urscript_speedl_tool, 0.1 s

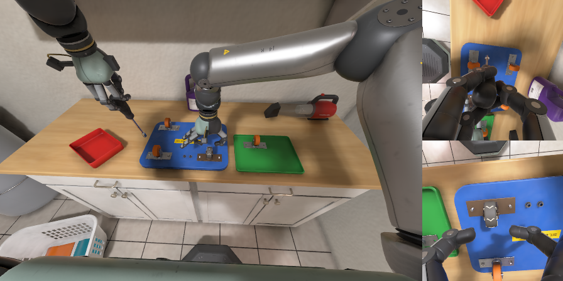R -10 433 375, -1 100 1, -100 -1 5, 44, tips 0 -32 129, 23 102 129, 0 30 131, -23 103 129. L -286 234 393, -4 97 25, -3 -25 97, 24, tips 0 10 144, 23 -3 147, 0 -31 146, -23 11 141. Base. Camera 542, 0 74 68, 100 0 0

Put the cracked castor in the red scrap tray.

speedl(in_tool([0.003, -0.005, 0.024, 0.00, 0.00, 0.00]), a=5) # right
rq_move(168) # right
set_thumb([0.000, 0.019, 0.000]) # right
set_index([0.000, 0.000, 0.000]) # right
set_middle([0.000, 0.000, 0.000]) # right
set_ring([0.000, 0.000, 0.000]) # right
speedl(in_tool([0.000, 0.000, 0.000, 0.00, 0.00, 0.00]), a=5) # left
rq_move(237) # left
set_thumb([0.000, 0.000, 0.000]) # left
set_index([0.000, 0.000, 0.000]) # left
set_middle([0.000, 0.000, 0.000]) # left
set_ring([0.000, 0.000, 0.000]) # left
set_base([0.000, 0.000, 0.00])
